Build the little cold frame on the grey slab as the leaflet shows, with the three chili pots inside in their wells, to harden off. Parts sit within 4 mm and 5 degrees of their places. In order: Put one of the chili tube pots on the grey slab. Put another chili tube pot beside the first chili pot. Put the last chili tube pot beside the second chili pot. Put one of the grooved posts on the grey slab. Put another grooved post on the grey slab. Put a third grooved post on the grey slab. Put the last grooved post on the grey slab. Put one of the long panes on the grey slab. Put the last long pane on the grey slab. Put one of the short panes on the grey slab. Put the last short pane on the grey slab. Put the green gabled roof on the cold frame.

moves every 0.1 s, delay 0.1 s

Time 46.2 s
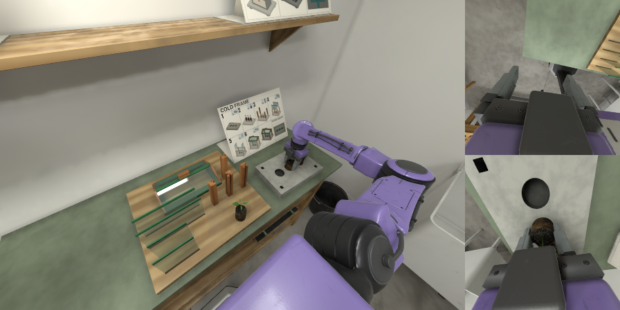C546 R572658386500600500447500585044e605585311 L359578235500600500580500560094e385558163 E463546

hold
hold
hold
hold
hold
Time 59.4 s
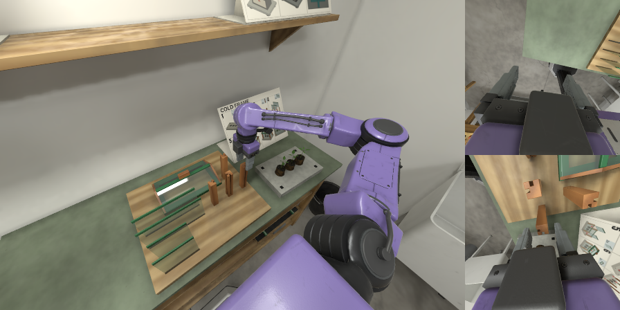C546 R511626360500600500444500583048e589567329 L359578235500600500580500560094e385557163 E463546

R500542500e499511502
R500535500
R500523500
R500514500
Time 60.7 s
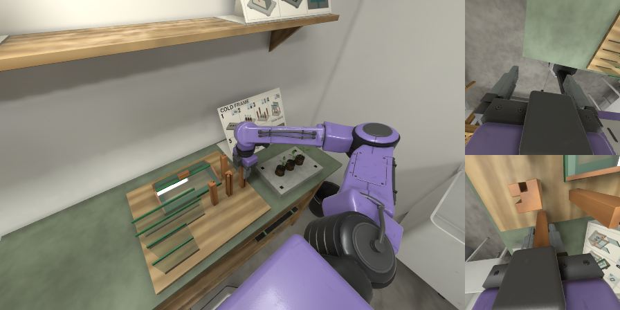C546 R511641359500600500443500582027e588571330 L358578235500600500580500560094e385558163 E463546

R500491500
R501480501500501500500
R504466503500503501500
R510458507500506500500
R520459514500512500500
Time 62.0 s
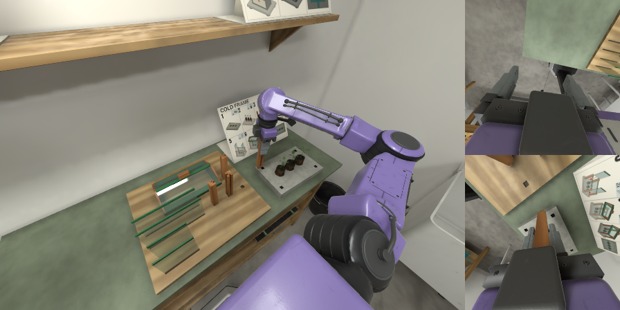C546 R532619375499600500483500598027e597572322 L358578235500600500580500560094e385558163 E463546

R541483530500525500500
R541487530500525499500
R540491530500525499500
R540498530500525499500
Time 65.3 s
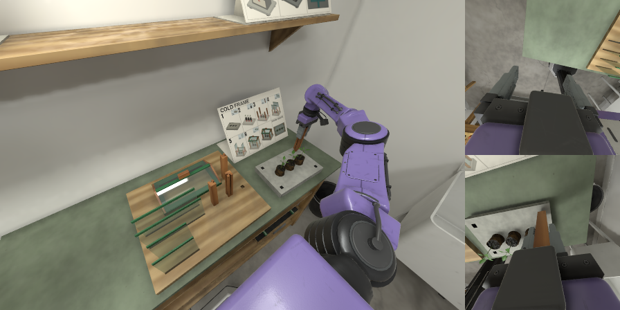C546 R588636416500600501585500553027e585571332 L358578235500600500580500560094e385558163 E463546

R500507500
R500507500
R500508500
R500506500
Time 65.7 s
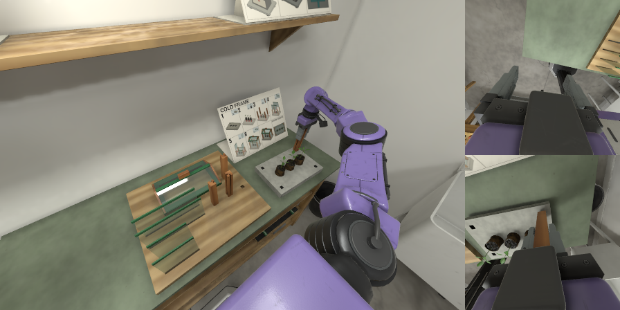C546 R588638416500600501585500553027e584572332 L358578235500600500580500560094e385558163 E463546

hold
R500502500
hold
R500502500
hold
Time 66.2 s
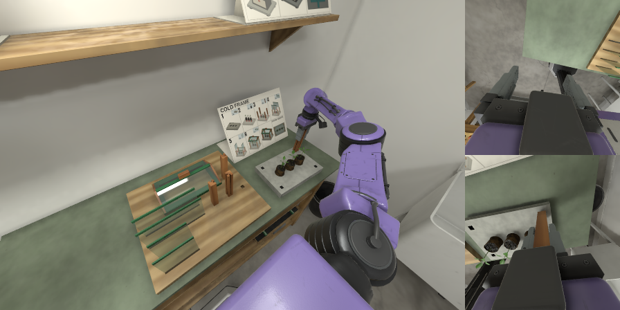C546 R588639416500600501585499553027e584572333 L359578235500600500580500560094e385558163 E463546

R500500501
hold
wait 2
R500500500
R500500500500500500515
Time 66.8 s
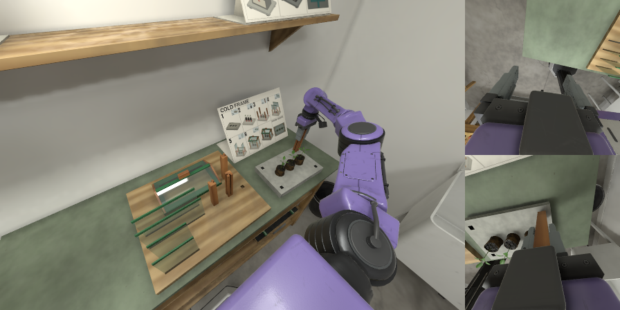C546 R588639416500600500585500553027e584572333 L358578235500600500580500560094e385558163 E463546

hold
hold
hold
hold
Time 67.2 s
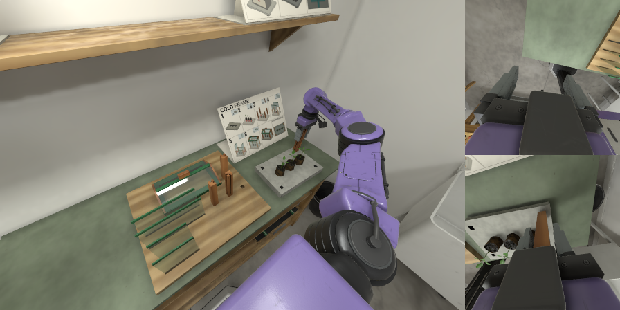C546 R588639416500600500585500553042e584572333 L358578235500600500580500560094e385558163 E463546

hold
R500490499
R500477499
R500461499
R497450498500498500500
R487451490500493500500
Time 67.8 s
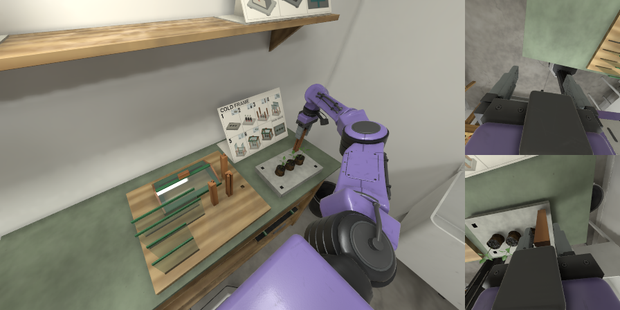C546 R588634416500600500585500553042e585571332 L358578235500600500580500560094e385557163 E463546

R475460481500487500500
R464476472500482500500
R457488467500478500500
R453497465500477500500
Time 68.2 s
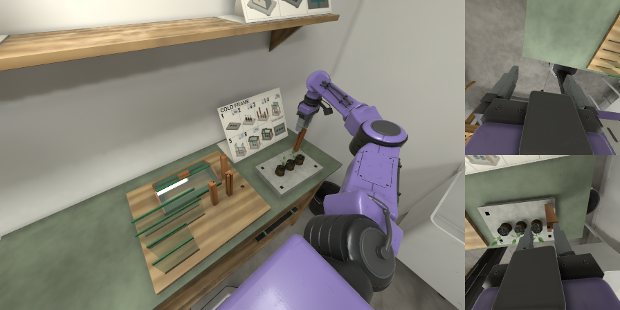C546 R582620412500600501579499562042e591568328 L359578235500600500580500560094e385557163 E463546

R452500464499476500500
R451502464499475500500
R451502463499475500500
R451502463499475501500
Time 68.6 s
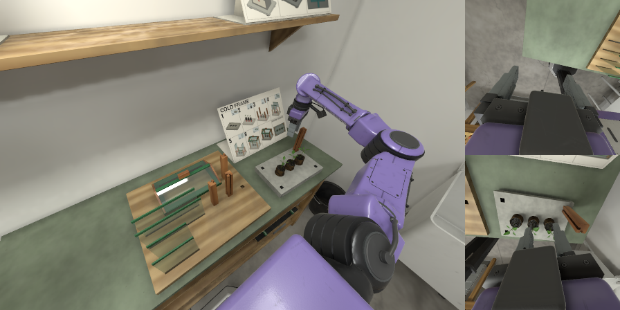C546 R567620401500600501561499580042e597572322 L358578235500600500580500560094e385557163 E463546

R451502463499475501503
R451503463499475501500
R451503463499475500500
R451503463499476500500
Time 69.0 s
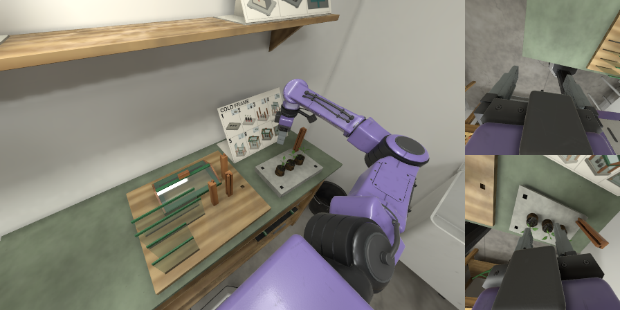C546 R552620390500600501537499593045e599574320 L358578235500600500580500560094e385557163 E463546

R451503463499476500500
R451503463499475500500
R452503463499475500500
R452502463499475501500
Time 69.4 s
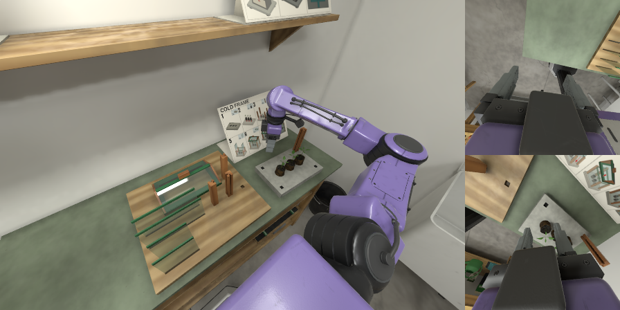C546 R537621379500600501512499599045e598573321 L359578235500600500580500560094e385557163 E463546

R452502463499476501500
R452502463499476501500
R452502464500476500503e480489516
R452502464500475500500
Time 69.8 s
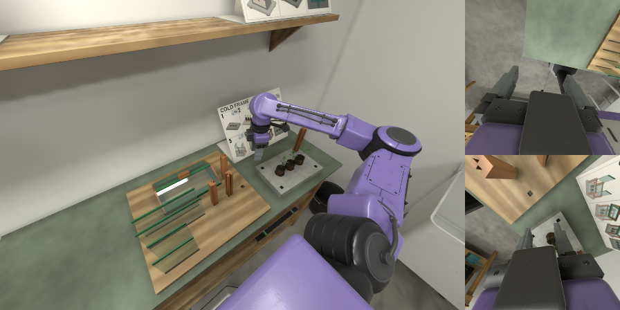C546 R522621368500600500485500599045e594569325 L358578235500600500580500560094e385558163 E463546

R452502464500476500500
R453502465499476501500
R456502467499478501500
R463501472499481501500
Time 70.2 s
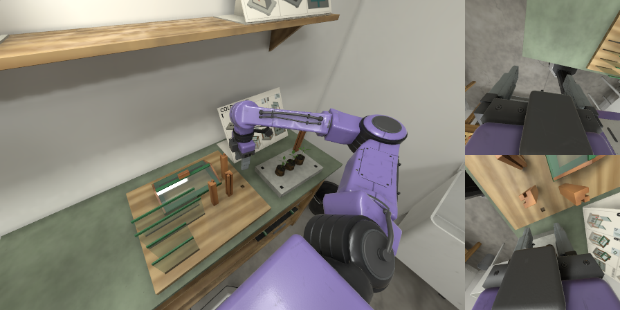C546 R507622357500600501460500592048e586565330 L359578235500600500580500560094e385557163 E463546

R472501479500486500500
R483500487500491500500
hold
R497500497
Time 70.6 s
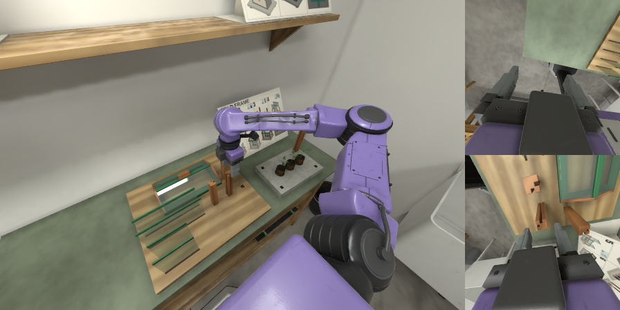C546 R497622349500600500445500583048e579561334 L359578235500600500580500560094e385557163 E463546

hold
hold
hold
R500511500
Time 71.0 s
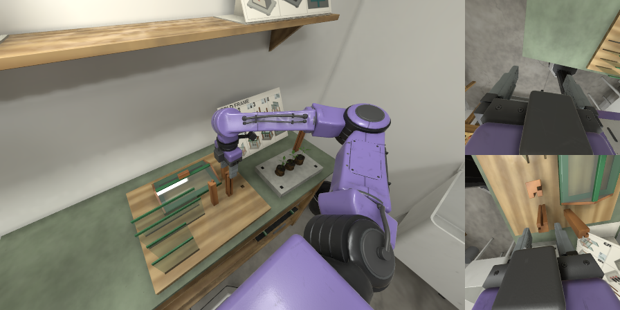C546 R496622348500600500443500582048e578561334 L358578235500600500580500560094e385557163 E463546

R500523501e501510502
R501536501e500513503
R500543501e499517504
R500541500500500501500e499513503
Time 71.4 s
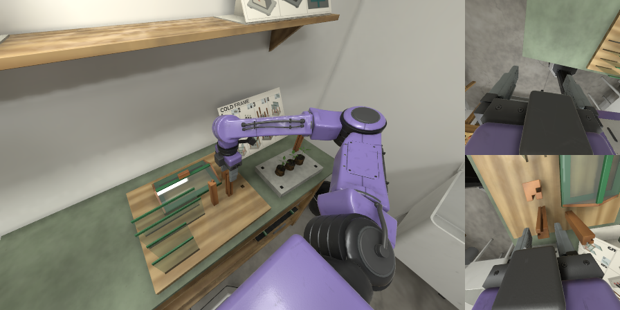C546 R496629349500600500443500582048e578563335 L358578235500600500580500560094e385557163 E463546

R500534500
R500523500
R501514500
hold
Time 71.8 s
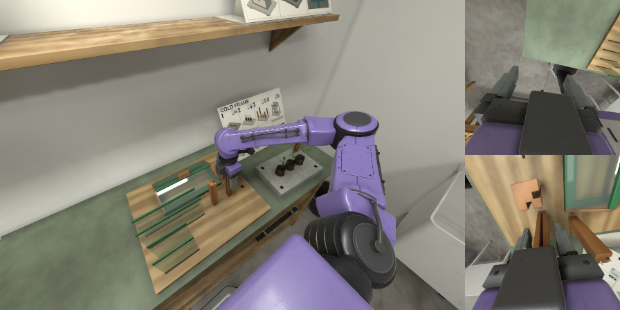C546 R496640349500600500443500582048e577567336 L359578235500600500580500560094e385558163 E463546

hold
R500501500
R500500500500500500460
R500500500500500500460
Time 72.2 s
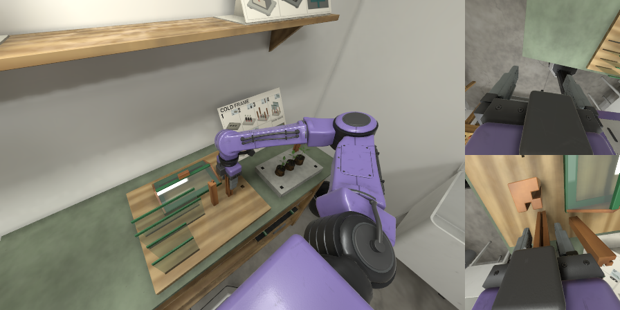C546 R496641349499600500443500582043e577567336 L359578235500600500580500560094e385558163 E463546

R500500500500500500472
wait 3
R500490500
R500480500500501500500
R504466504500503500500
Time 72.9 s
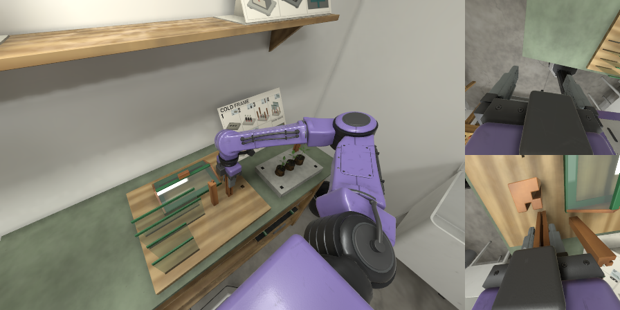C546 R496641349499600500443500582027e577567336 L359578235500600500580500560094e385558163 E463546

R508458509500506500500
R518461519500512500500
R526469528500518500500
R532477535499522499500
